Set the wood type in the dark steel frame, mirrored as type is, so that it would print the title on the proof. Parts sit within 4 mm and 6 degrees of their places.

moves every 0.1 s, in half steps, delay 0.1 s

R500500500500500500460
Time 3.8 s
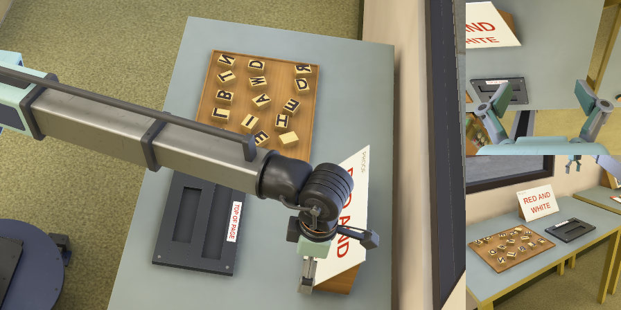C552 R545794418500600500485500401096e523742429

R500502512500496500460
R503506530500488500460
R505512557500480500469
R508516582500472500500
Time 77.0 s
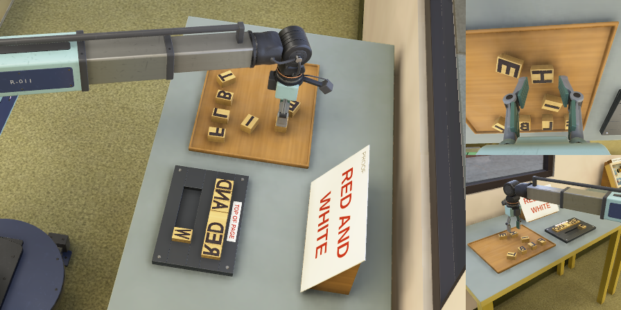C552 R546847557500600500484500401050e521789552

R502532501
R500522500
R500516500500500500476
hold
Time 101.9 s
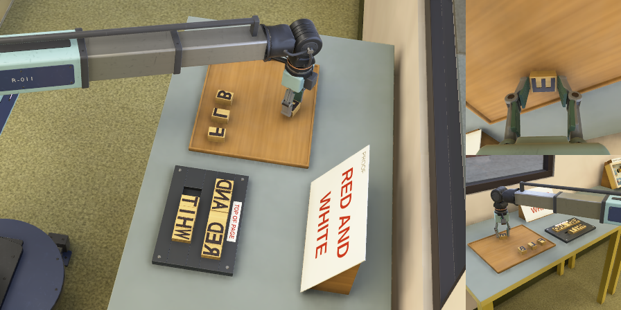C552 R553853571499600500553500585041e529795565

hold
hold
R500490500
R500476500
R494458494500504500500
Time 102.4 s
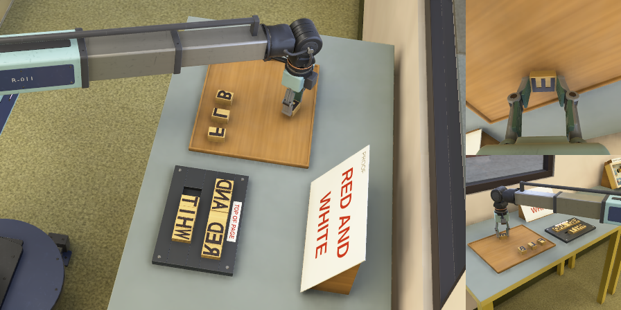C552 R553853571499600500553500585041e529795565

R486444484500510500500
R470444465500520500500
R448456443500530500500
R430472422500538500500
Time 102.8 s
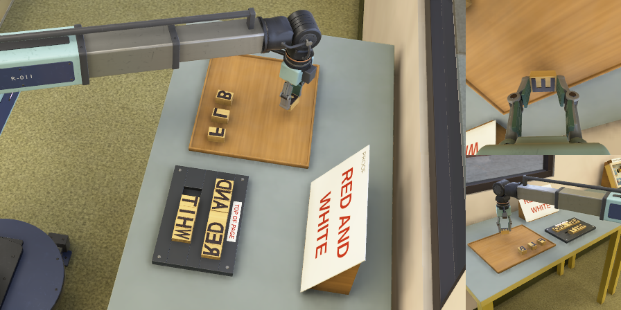C552 R549843566500600500561500579041e524786560

R418484408500540500500
R414494403500542500500
R413500400500542500500
R413500400500542500500
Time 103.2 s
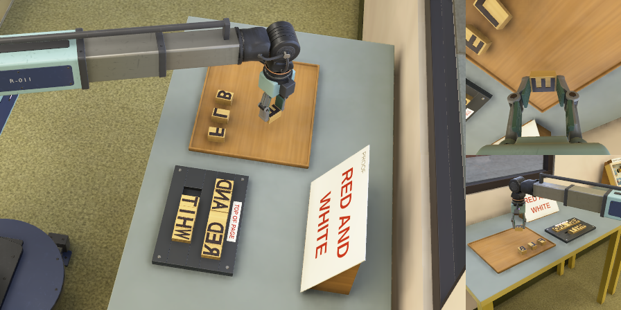C552 R536841552500600501577500564041e514784549

R413500400499542502500
R412500402499542502500
R414500403499542502500
R412500402497542501500
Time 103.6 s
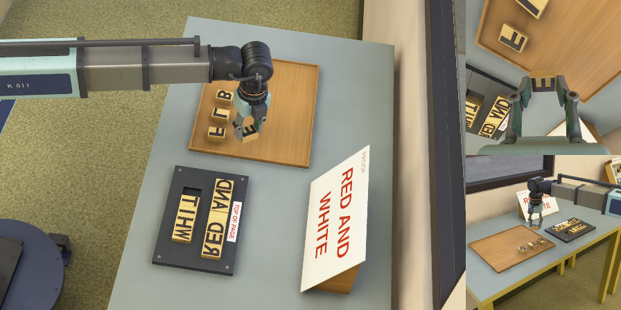C552 R521841535500600501590500543041e498784534

R413502400498542499500
R413504400500542500500
R415508401500542500500
R416512407499542502500
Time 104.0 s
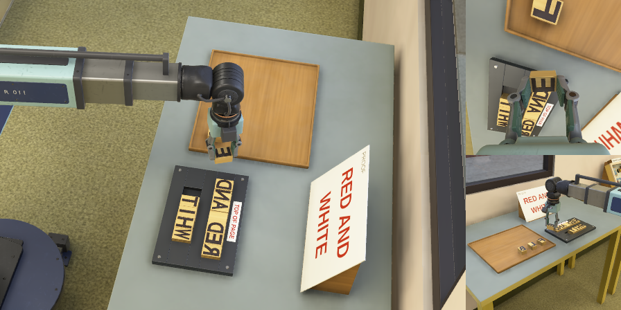C552 R506842518500600501598500519041e483785520

R424518414499542502500
R434520427499540502500
R452518445499534502500
R468514464497526501500
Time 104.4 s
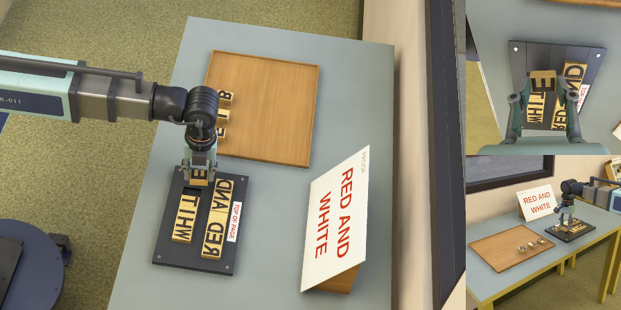C552 R493845503500600501600500492041e468787506

hold
hold
hold
hold
R500512500
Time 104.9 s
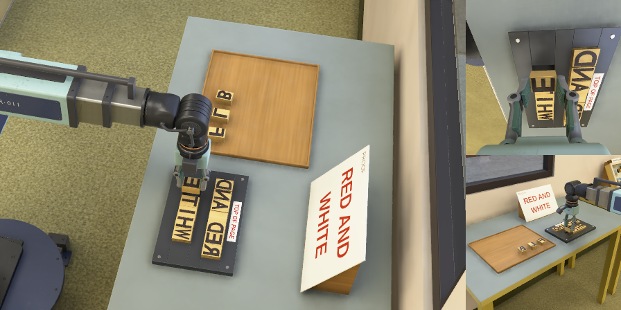C552 R491846501500600500599500486041e466788504

R501522498
R501530498
R500528500
R500526500
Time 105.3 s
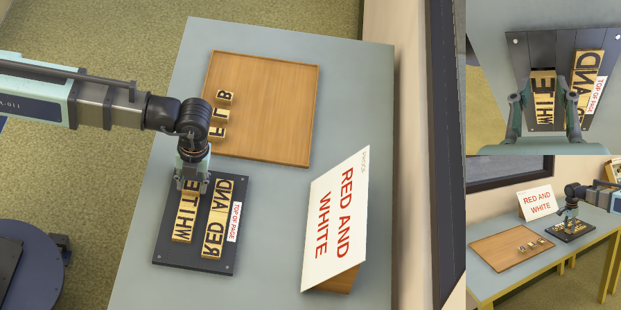C552 R491850501500600500599500486041e466792504

R500522500
R500516500
R500510500501500498515
R500506500
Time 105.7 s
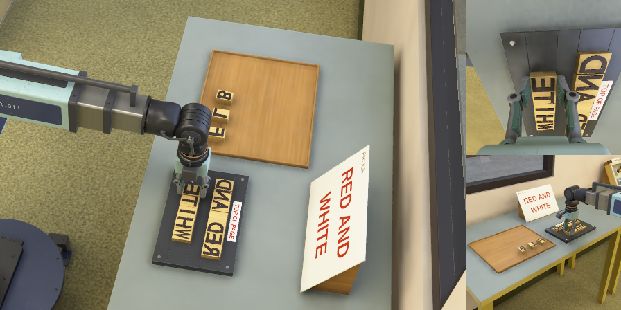C552 R491853501500600500599500486041e466794504

hold
hold
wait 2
R500498500
R500484500
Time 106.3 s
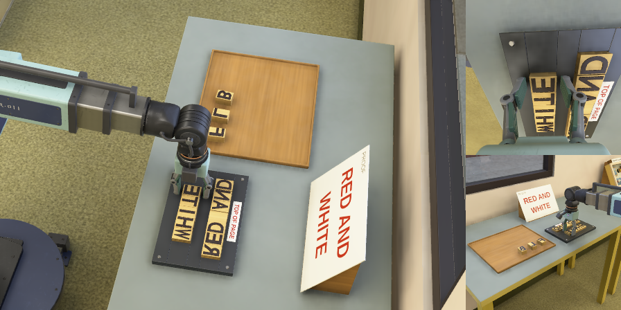C552 R491854501500600500599500486056e466795504

R500464500500500500540
R500440500
R500418500
R500398500
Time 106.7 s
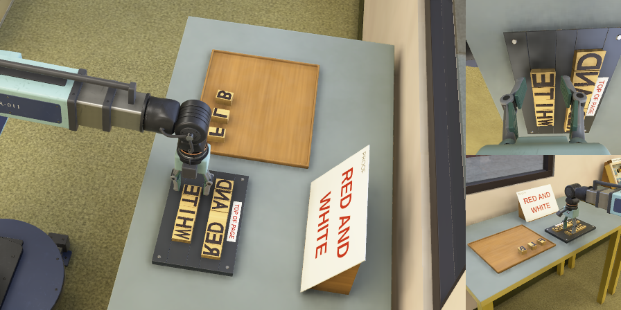C552 R491849501500600500599500486060e466790504

R500384500
R500384500
R500392500
R500414500
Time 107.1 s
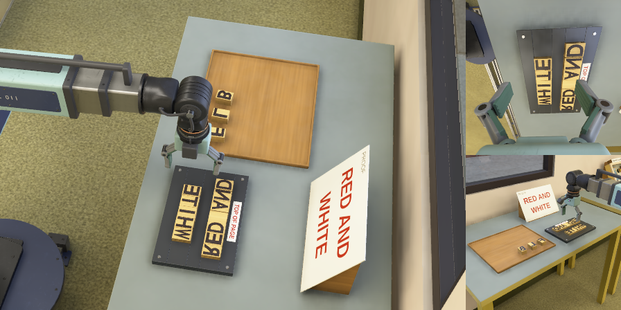C552 R491830501501600500599500486096e466775504

R500438500
R500466500
hold
hold
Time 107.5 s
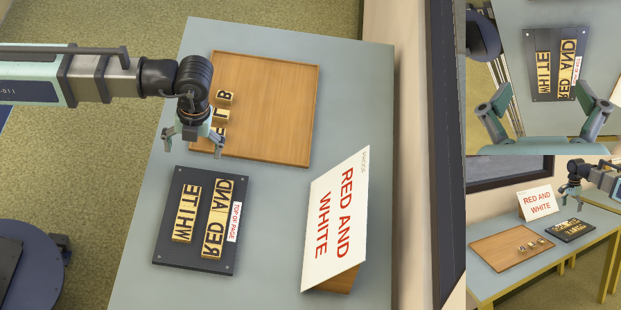C552 R491818501500600500599500486096e466765504

hold
hold
hold
hold
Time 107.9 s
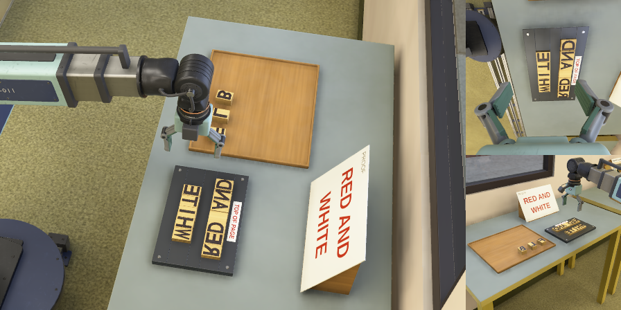C552 R491818501500600500599500486096e466765504

hold
hold
hold
hold
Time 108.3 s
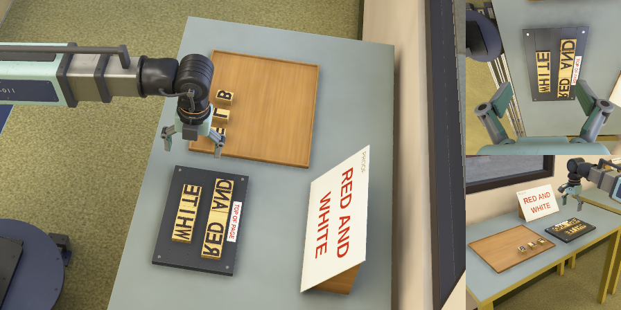C552 R491818501500600500599500486096e466765504

done
